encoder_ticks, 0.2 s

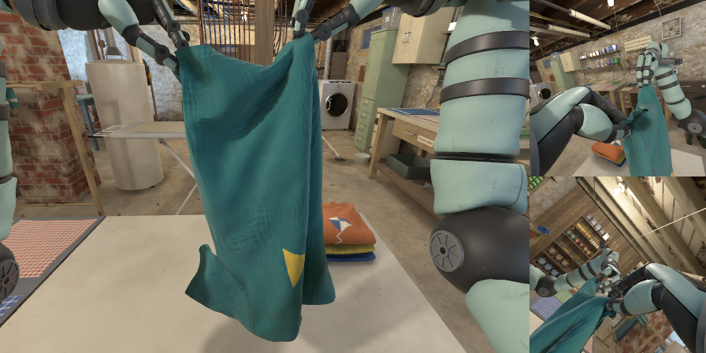R joints 110 23 20 66 131 -132 29, 526 -63 510, 1 66 -75, 2 75 66, 0, tips 14 36 105, 18 48 105, 5 44 106. L joints 104 31 8 76 128 -127 76, 524 68 484, -24 -67 -70, -71 62 -34, 0, tips 14 -32 105, 19 -43 106, 5 -41 106. Torso joints 140. Base. Head -3 9. Camera 237 -5 481, 91 -5 -41, -5 -100 1
3303,2313,2278,2799,3541,549,2381,0,14,36,105,18,48,105,5,44,106,3234,2399,2142,2918,3500,605,2911,0,14,-32,105,19,-43,106,5,-41,106,140,0,0,2048,2014,2147

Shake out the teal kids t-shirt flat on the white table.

3296,2312,2276,2823,3504,565,2388,0,15,57,96,17,38,101,4,36,102,3258,2409,2136,2931,3442,607,2894,0,15,-54,96,16,-28,99,4,-33,101,140,0,0,2048,2014,2148
